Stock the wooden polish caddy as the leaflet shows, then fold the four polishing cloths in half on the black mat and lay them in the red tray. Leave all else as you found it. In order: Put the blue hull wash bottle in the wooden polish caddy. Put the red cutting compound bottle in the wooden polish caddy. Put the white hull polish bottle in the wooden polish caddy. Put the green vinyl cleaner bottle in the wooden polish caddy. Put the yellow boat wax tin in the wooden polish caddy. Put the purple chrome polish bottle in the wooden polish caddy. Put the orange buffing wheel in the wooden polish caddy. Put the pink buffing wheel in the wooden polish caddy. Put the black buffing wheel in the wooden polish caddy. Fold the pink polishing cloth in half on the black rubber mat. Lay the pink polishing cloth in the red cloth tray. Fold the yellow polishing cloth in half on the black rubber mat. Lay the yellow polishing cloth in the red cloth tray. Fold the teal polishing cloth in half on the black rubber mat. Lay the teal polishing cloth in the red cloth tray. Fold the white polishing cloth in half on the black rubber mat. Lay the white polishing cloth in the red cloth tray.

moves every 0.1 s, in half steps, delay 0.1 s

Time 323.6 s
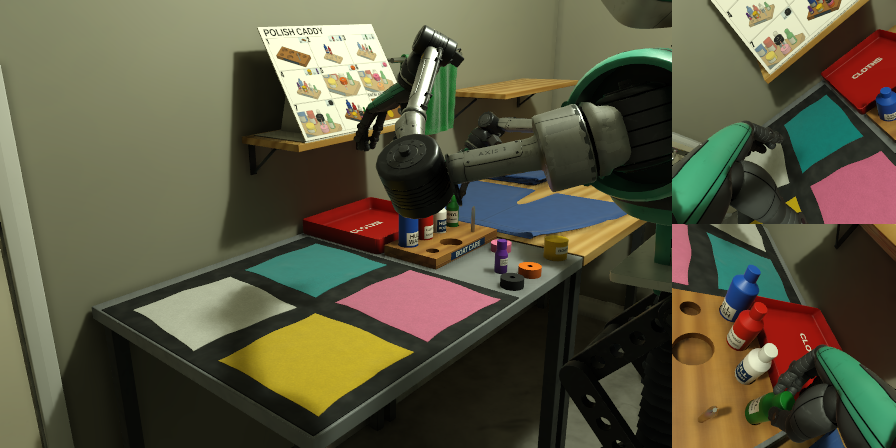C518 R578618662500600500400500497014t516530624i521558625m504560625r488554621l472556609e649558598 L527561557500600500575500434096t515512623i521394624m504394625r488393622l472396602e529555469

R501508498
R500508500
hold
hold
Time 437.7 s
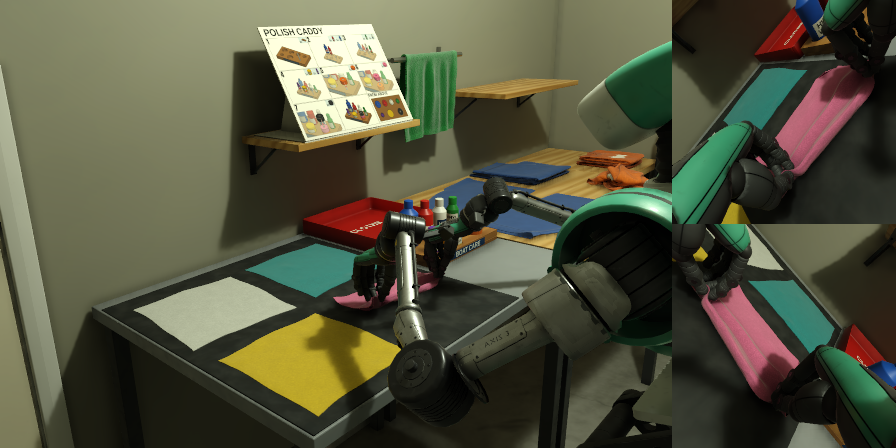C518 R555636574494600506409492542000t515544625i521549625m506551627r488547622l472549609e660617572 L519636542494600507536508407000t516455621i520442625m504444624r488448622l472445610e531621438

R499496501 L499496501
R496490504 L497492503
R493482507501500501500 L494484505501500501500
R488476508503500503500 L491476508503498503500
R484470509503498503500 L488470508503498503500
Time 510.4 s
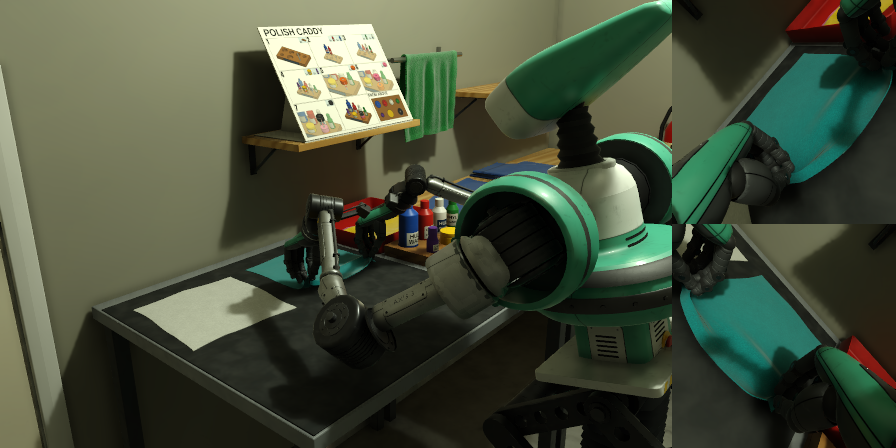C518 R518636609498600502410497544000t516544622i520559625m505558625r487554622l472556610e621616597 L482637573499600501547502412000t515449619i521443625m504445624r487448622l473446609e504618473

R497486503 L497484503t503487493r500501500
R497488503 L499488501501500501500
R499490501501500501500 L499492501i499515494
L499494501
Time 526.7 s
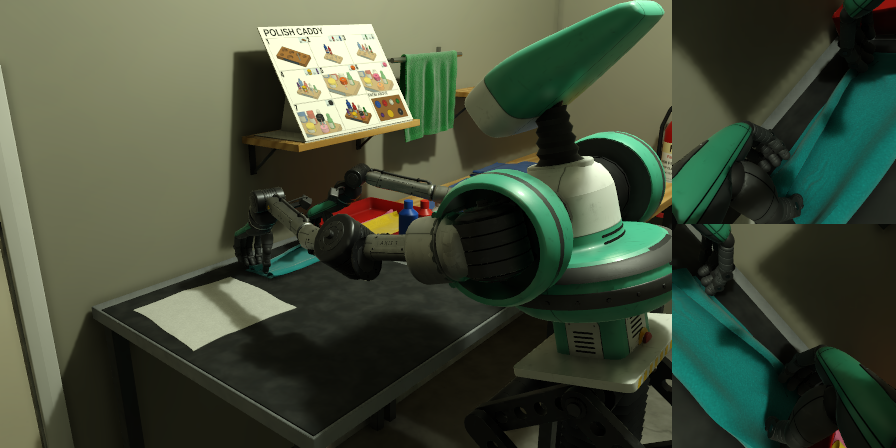C518 R486640639498600502411497545042t515519624i521577625m504575625r487576622l473578610e585600592 L450641603499600501548502412044t515483624i521424625m504424625r487425622l473422610e504596508

Rt500488500i500503500m500508500r500504500l500504500 L497502500t500509500i500496500m500496500r500495500l500496500
R501504501t500488500m500507500
Rt500488500m500506500
Rm500504500
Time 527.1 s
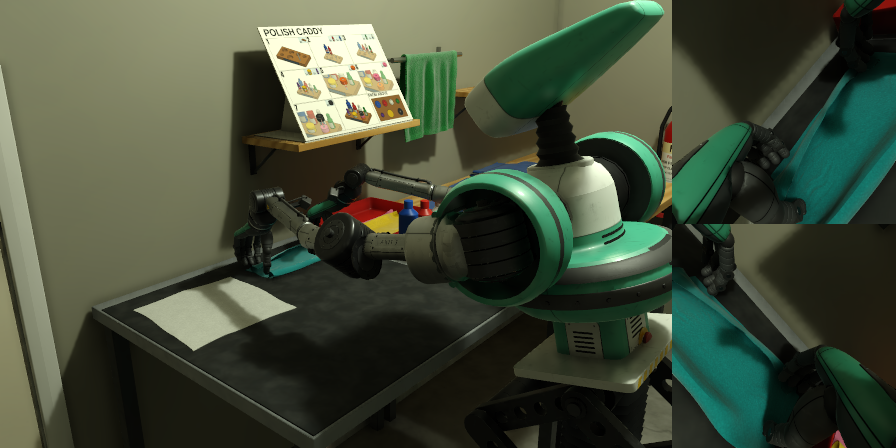C518 R486640639498600502411498546054t516512625i522580625m504583625r487580622l473582610e585599592 L450641603499600501548502412054t516489624i521420625m504420625r487419622l473418610e504595509

Rt499489499i499502500m500505500r500503500l500503499 Lt499506500i500497500m500497500r500498500l500497500
Rm500502500
R501504501t498489499i500505500r500504500l500504500 Lt498508500i500496500m500496500r500496500l500496500
Rt498492499m500499500l500502500 Li500497500
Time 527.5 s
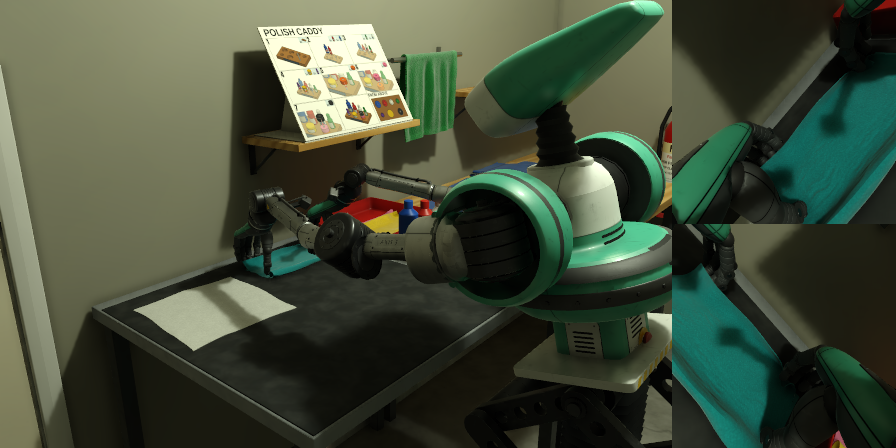C518 R486641639498600502411498546062t516507624i521582625m504586625r487583622l472586609e584599592 L450641603499600501548502412059t516491624i521417625m504417625r487417622l473414610e504595509

Ri500505500m500499500l500502500
Rt499501500i500498500r500497500l500496500 Lt498505500
Rt499509501i500494500m500498500r500494500l500494500
Rt500516501i500490500m500497500 Lt499502500
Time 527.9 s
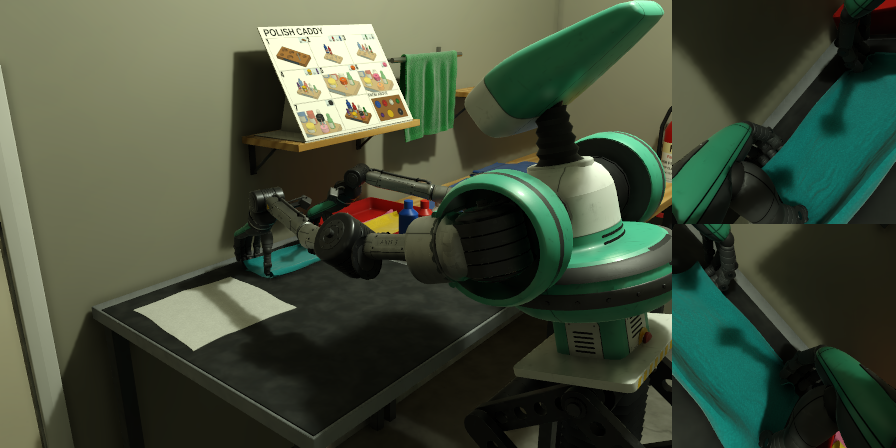C518 R486641639498600501411498546063t516505624i521582625m504585625r487582622l472583609e584599592 L450641603499600501548502412064t515494624i521416625m504416625r487415622l473413610e504595509

Rt500514500i500494500r500498500l500498500 Lt499504500i500497500m500497500r500497500l500497499
R500504503t499506500i500501500m500501500r500503500l500504500 L497502500
Rt499495500i500509500m500503500r500507500l501505501 Lt499503500
Rt499492500i500510500m500504500r500508500l501505500
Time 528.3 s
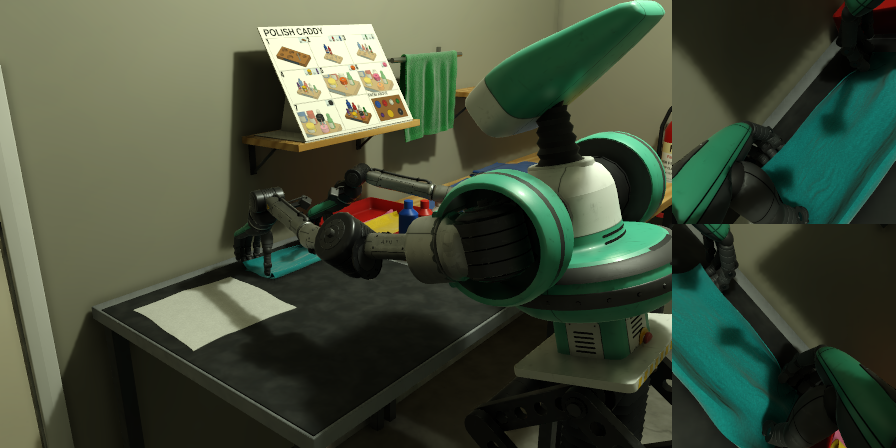C518 R486640639498600501411498546053t516514625i521580625m504584625r487582622l472585610e584599592 L449641603499600501548502413069t515496625i521413625m503413625r487413622l472410609e504595509

Rt498491500i500509500 Lt499501500i500501500m501500500r501502500l500502501
Rt498491500i500504500l500503499 Lt500495500i500503500m501502500r501506500l500506501
Rt498491499i500501500 Lt500489500i500505500m500503500
Rt498492499 Lt500487500i500506500m500504500
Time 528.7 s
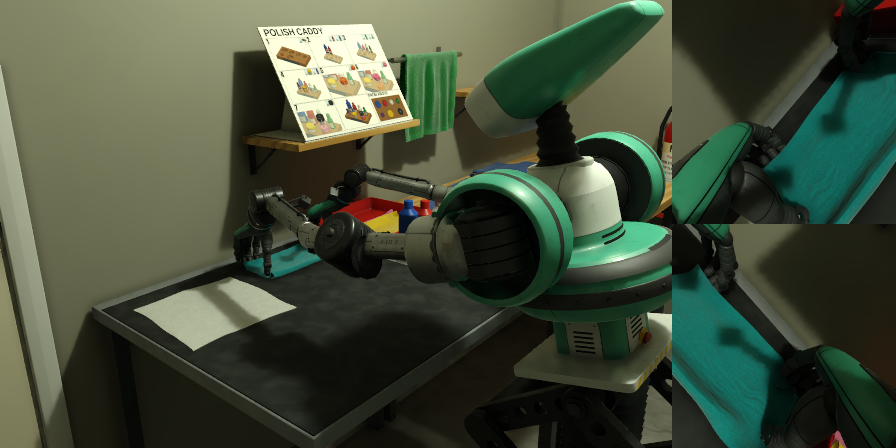C518 R486640639498600502411498546064t516508625i521588625m504587625r487588622l473589609e584599592 L449641603499600501548502413064t516494625i521416625m504414625r488417622l473416610e504595509

Rt498493499 Lm500504500r500503500l500503499
Lt499494500i500504500m500504500r500505500l500504499
Lm500504500r500506500l500505500
Li500503500m500504500r500506500l500505500
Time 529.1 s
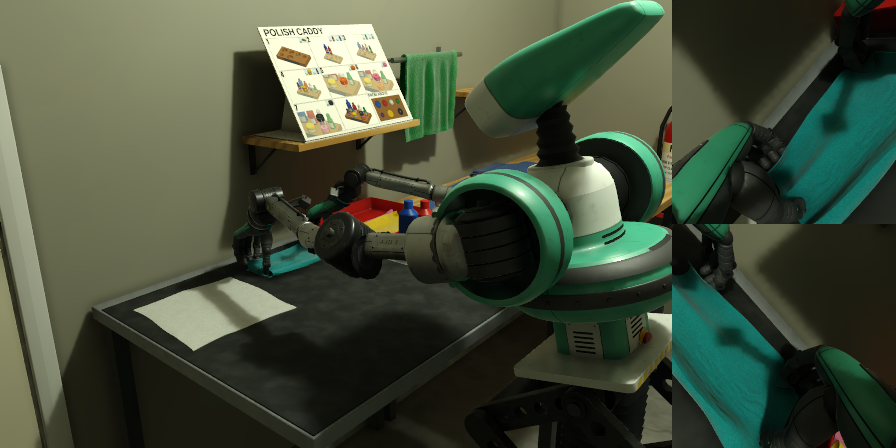C518 R486641639498600502411498546067t515505624i521588625m504587625r487588622l473589609e584599592 L449641603499600501548502413052t516487625i521421625m504419625r488422622l473420609e504595509

Rt498497500 Ll500504500
R500502503 L499502501501500501500t499499500i500501500l500502500
R500500503t498498500 L499500501t499501500i500497500m500498500r499496500l500497501
R501496504501498501500 L499498501503500503500t499502500i500496500m500496500r500493500l500495500
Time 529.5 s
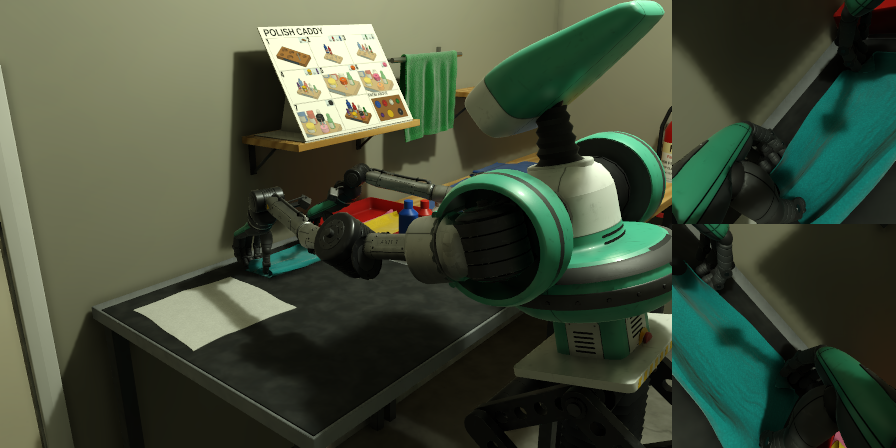C518 R486641640498600502411498546068t515504624i521588625m504587625r487588622l473589609e584599592 L449641603498600501548502413050t516487625i521422625m504422625r488425622l472423609e504595508

R500492506503498503500t498500500 L499492501t499504500i500494500m500494500r500490500l501493500
R498488504503500503500t500502500i500499500r500497500l500498500 L500488503503500503500t499502500i500497500m500497500r500494500l500494499
R498486504503500503500t501508501i500496500m500498500r500494500l500494500 L500486503504500502500
R500486503503500503500t502514500i499493500m500497500 L500486500504500502500t500499500i500501500m500501500r500501500l500499500
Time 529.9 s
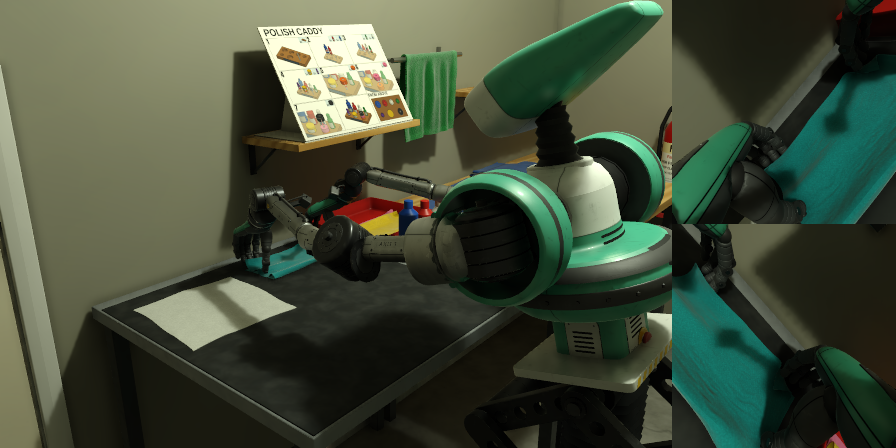C518 R486639641497600503411496545068t514504624i521587625m504587625r487586622l473588609e585599593 L449639603497600503549504413058t515489625i521417626m504417625r488416622l473416609e503596508

R500484503503500503500t501501500i500499500m500499500r501500500l499500500 L501484499503500503500
R500484500503500503500t500502500i500498500m500496500r500499500l500501500 L503484500503500503500r500503500l500503500
R500482500503500503500t500503500i500496500m500497500r500494500l500495500 L501484499503500503500t500494500i500502500m500501500r500505500l500505500
R500486500503500503500t500501500i500499500m500499500r500499500l500498500 L501484499503500503500t500500499i499500500r500502500l500502500
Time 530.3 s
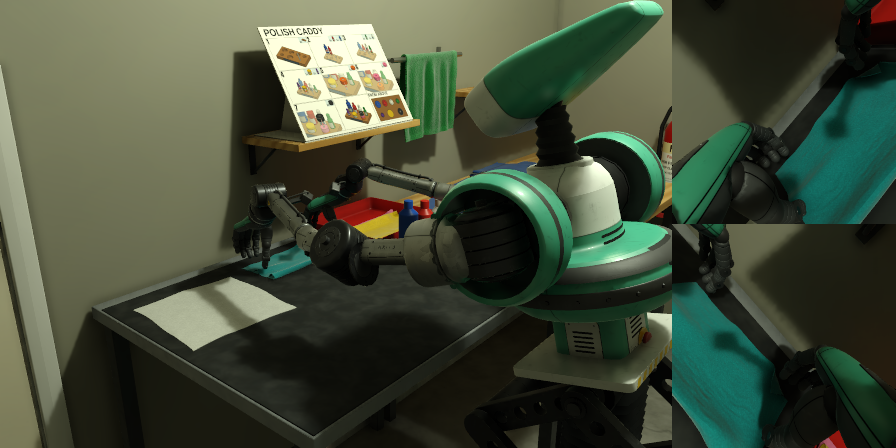C518 R486636641495600505411493545057t515511625i521583625m504583625r487583622l472585609e586599593 L449636603495600505549507413056t515488625i521418626m504418625r488418622l473417609e502598506

R500488500t500501500i500499500m500499500r500499500l500499500 L501488499t500495500i500503500m500502500r500504500l500504500
R501492499m500498500 L500492500501500501500t500501500i500501500r500498500l500498500
Ri500499500
R500498500 L500498500
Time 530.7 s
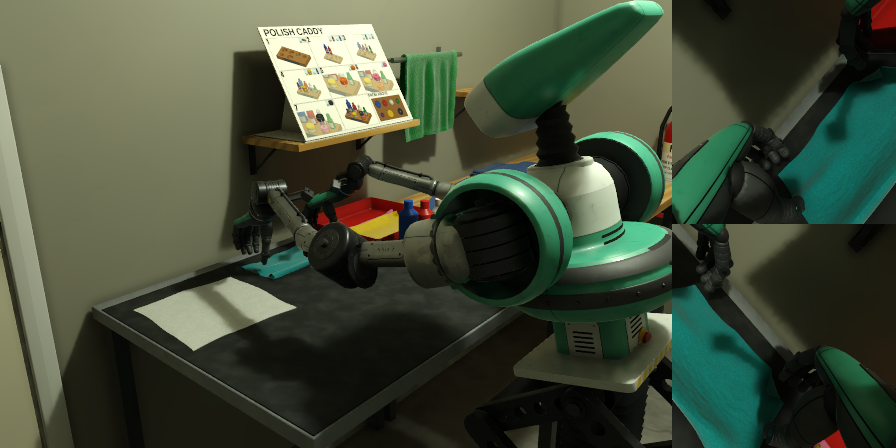C518 R486634641494600506411492545053t515513625i521581625m504581625r487581622l473583609e587599594 L449634603493600507548509413052t515486625i521420626m504419626r488420622l473418609e502598504

hold
hold
R504498496t500502500i500499500r500499500l500499500 L504498496500502500500t500499500i500501500m500501500r500501500l500501500
R509498492500498500500t500507500i500496500m500498500r500497500l500497500 L510498493499502499500t500497500i500503500m500503500r500503500l500503500
R516500485499496499500t500504500m500496500 L519498488499504499500t500496500i500502500m500501500r500504500l500503500
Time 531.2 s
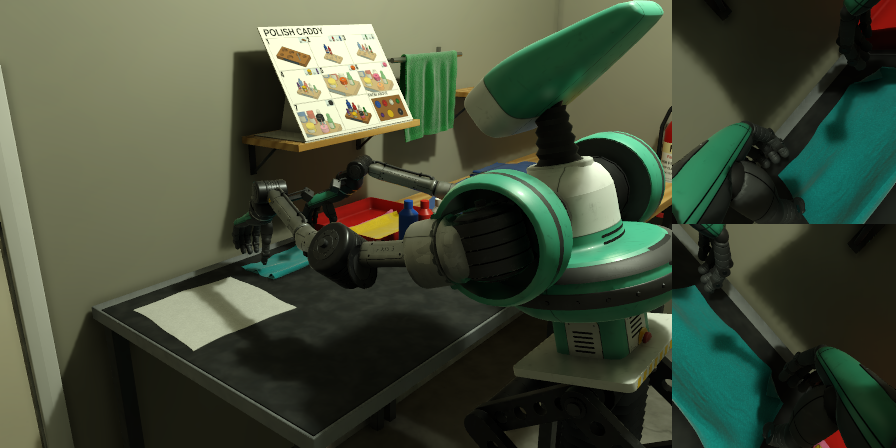C518 R486633641494600506411492545052t515514625i521580625m504580625r487580622l473582609e588600595 L449634603493600506548509413051t515486625i521420626m504420626r488419622l473418609e501599504

R521500478497494497500t500507499i500496500r500495500l500495500 L527498485497506497500t501489498i500505499m500503499r500506500l500505500
R525498474497494497500t500501500i500498500m500498500r500497500l500498500 L532500481497506497500t500496500i500504500m500505500
R525496471497494497500t500504500i500495500m500495500r500495500l500495500 L532498481497506497500t500494499i500504499m500503499r500505499l500505500
R526498473497494497500m500495500 L530500480496508496500t499501500i500501500m500501500l500502500
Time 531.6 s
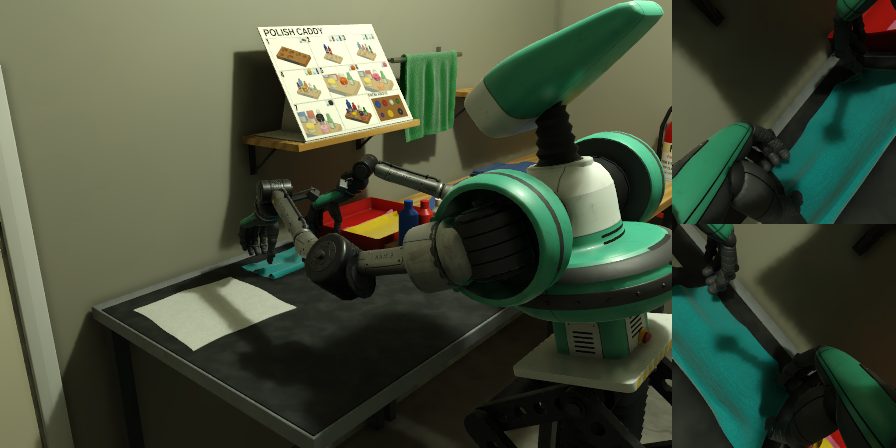C518 R490633637495600505409494542042t515520624i521576625m504577625r487576622l472578609e592603596 L454633600495600505545507411040t516478624i521425625m504423625r488425622l473423609e500603500

R525500474497494497500i500498500m500499500r500496500l500496500 L529500481496508496500t500498500i500504500m500504500r500503500l500503500
R521506478497496497500t501512498i500494499m500497499 L526504484t500496499i500502500m500502500l500502500
R516510482t500502500i500499500m500499500e520508506 L522510485499502499500t500501500i500501500m500501500
R512512489499498499500t500508498i500495499m500496499 L514512489t500499500i500501500m500501500
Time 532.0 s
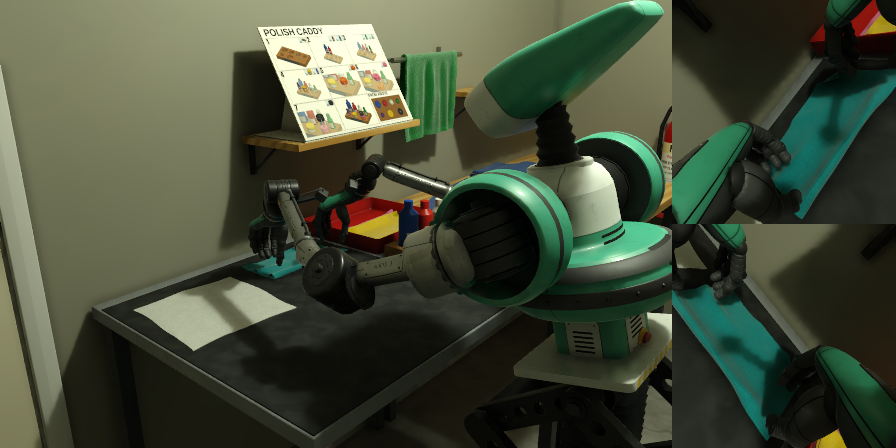C518 R495634631497600503408496538029t516527624i521570625m504572625r487571622l472574609e598607598 L461634596497600503541504409033t515476623i521428625m504427625r488429622l473426609e499608495

R509514492t499495501i500501501m500499501 L509514492t501491499i500505500m500503500
R506514495m500499500 L504514496t500500501i500501501m500501501
R503512497 L503514497t500497500i500502500m500501500
R501510499t500498500i500501500 L501510499t499505501i500499500
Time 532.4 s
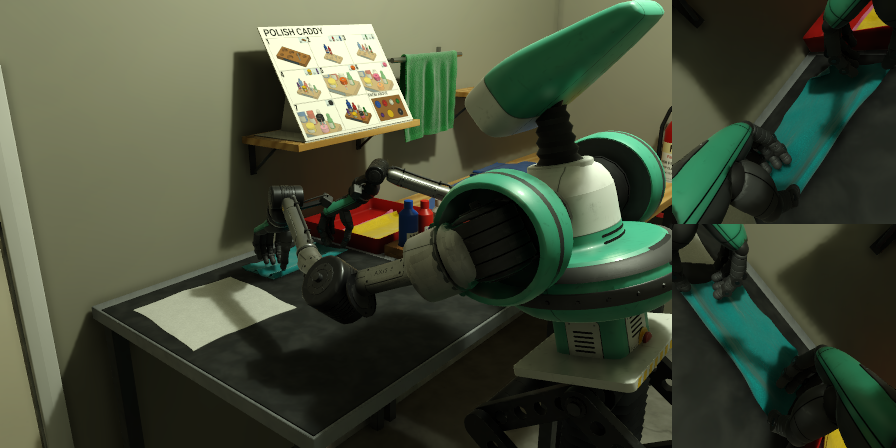C518 R497637629497600502407497538031t515524624i521570626m504570625r487571622l472573609e600609598 L463637594497600503541504409029t516473624i521430625m504429625r488429622l473427609e499610493

R500512500 L500510500i500499500
R500510500 L500510500
R499510499 L500510500
R499510499 L500510500
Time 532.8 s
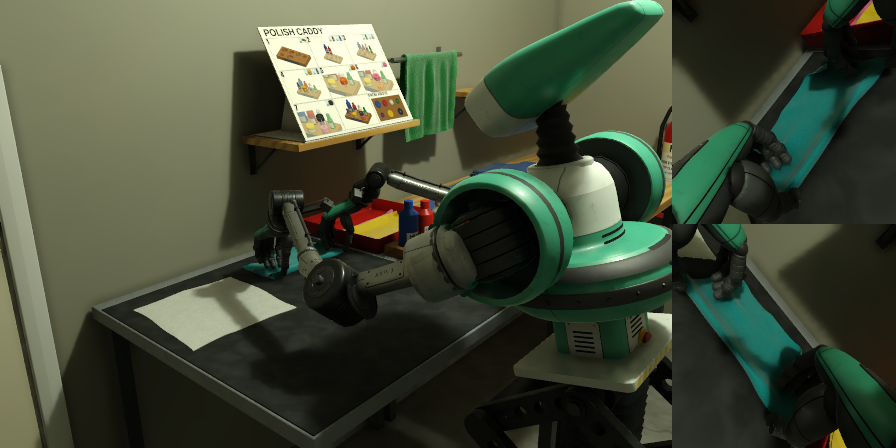C518 R497639629497600502407497537032t515523624i521571626m504570625r487571622l472573609e600610598 L463639594498600503541504409032t515476624i521430625m504429625r488429622l473427609e500611493

R500510500 L501508499
R501506499 L501506499
R501504499 L500504500
hold
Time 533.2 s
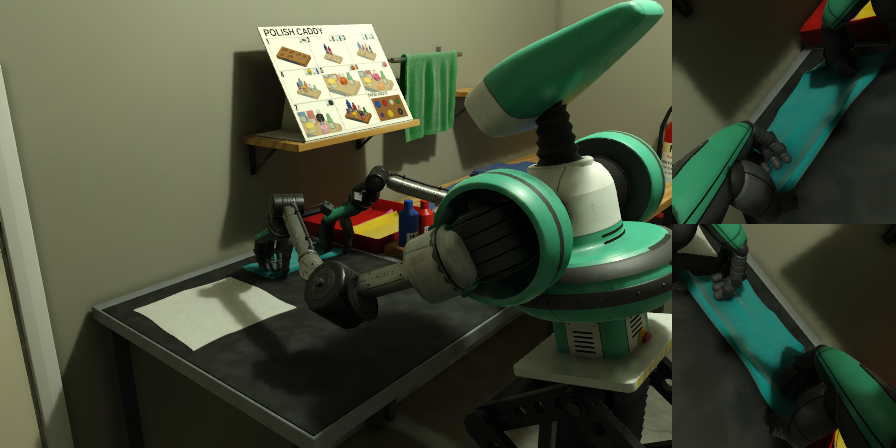C518 R497641629497600502407497537032t514524624i521571626m504570625r487571622l472573609e601610598 L463641594497600503541504409032t515476624i521430625m504429625r488429622l473427609e500612493

hold
Rt501501500i500498499r500495500l500495500 Lt500498500i500502500r500501500l500502500
R499504501t501506499i500495499m500499500r500494500l500493500 Lt501494499i500504499m500501500
Rt501511498i500493499m500497500 Lt501489498i500506499m500503500r500502500l500502500
